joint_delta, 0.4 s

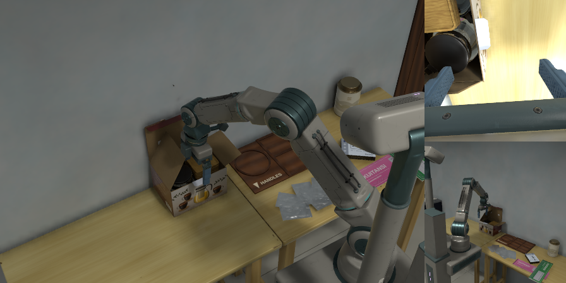R joints -33 35 -13 91 12 54 104, 566 241 974, 1 5 -100, -100 -2 -1, 110. Torso joints 527. Base. Camera -489 733 2214, 64 -33 -70, -49 -87 -3

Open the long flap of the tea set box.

R420551491379476579604500 B500500500
